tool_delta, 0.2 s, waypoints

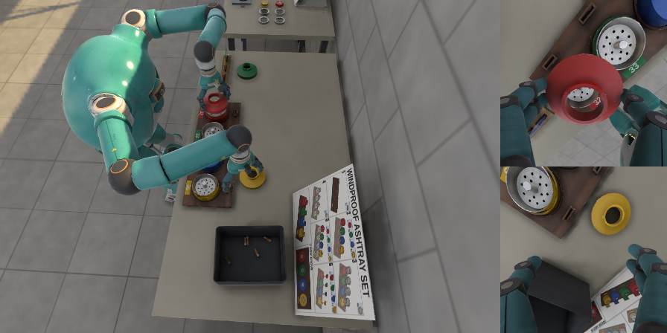R -37 820 399, 0 100 0, 81 0 59, 120, tips 0 -69 145, 12 68 146, -12 68 146. L -157 859 774, 4 100 -6, -81 0 -59, 95, tips 0 58 146, 12 -54 147, -12 -54 147. Base. Camera 992, -1 88 47, 100 1 0

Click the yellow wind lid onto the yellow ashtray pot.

R499500501500500500499t500499499i500500500m500500500 L500499500500500499486t500463497i500531498m500531498 B481491551
